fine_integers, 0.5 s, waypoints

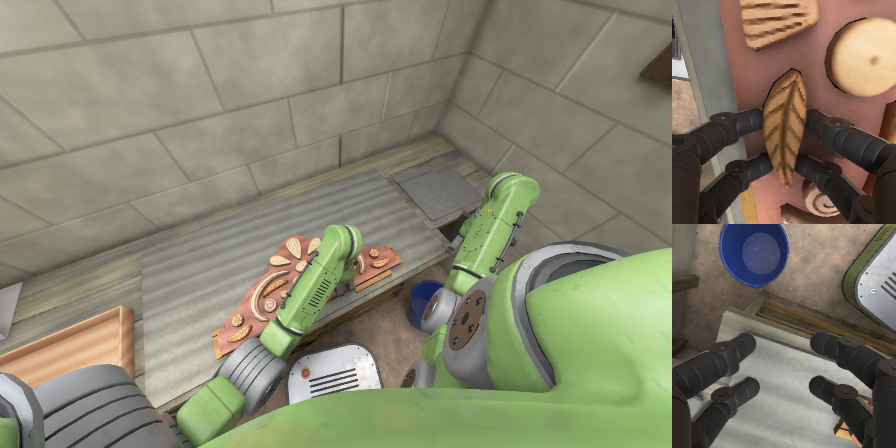R 347 -464 120, 0 0 -100, -60 80 0, 38, tips 19 -27 147, 18 27 147, -18 27 147, -18 -27 147. L 343 -82 48, 0 0 -100, 99 16 0, 25, tips 19 20 146, 18 -21 146, -18 -15 145, -18 15 145. Base. Camera 101 -17 742, 55 -12 -83, -21 -98 0
34741,-46421,12019,-9943,29766,22,3769,1874,-2701,14697,1842,2668,14666,-1842,2669,14678,-1842,-2728,14700,34287,-8200,4781,20379,23875,47,2501,1883,2019,14580,1842,-2082,14560,-1842,-1485,14536,-1842,1529,14544,0,0,0

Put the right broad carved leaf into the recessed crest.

34753,-46427,12015,-9942,29765,20,8348,1874,-4952,14702,1842,4977,14696,-1842,5038,14714,-1842,-4953,14706,34292,-8185,4634,20366,23867,52,3544,1883,2758,14635,1842,-2794,14596,-1842,-2434,14597,-1842,2342,14609,6,-1,-1
